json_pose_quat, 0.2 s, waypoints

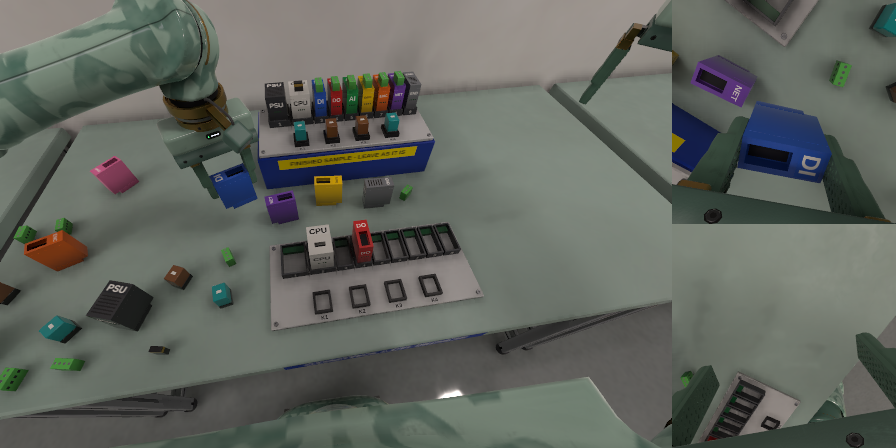R 452 -469 251, 0 0 -100, -70 -71 0, 110. L 487 123 142, 0 1 -100, -43 90 1, 56. Base. Head -7 55. Camera 155 -9 470, 57 -7 -82, -12 -99 0
{"right": {"position": [0.452, -0.469, 0.251], "rotation": [0.001, -0.924, 0.381, 0.001], "gripper": 0.110}, "left": {"position": [0.487, 0.123, 0.142], "rotation": [0.002, 0.222, -0.975, -0.003], "gripper": 0.056}, "base": [0.000, 0.000, 0.000], "head": [-0.121, 0.961]}

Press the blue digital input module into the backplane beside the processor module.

{"left": {"position": [0.472, 0.093, 0.146], "rotation": [0.003, 0.053, -0.999, 0.001], "gripper": 0.045}}
